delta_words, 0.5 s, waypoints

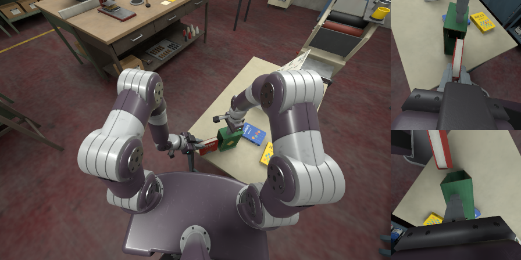R 178 658 378, 1 100 0, -32 0 95, 0. L 28 675 316, 72 65 25, 32 0 -95, 19. Base. Camera 1627, 0 86 51, 100 0 0

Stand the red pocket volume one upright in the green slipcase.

R down 3 tipaway 0 L right 10 down 5 away 26 tipnear 1 tipleft 2 close 19 B500499501
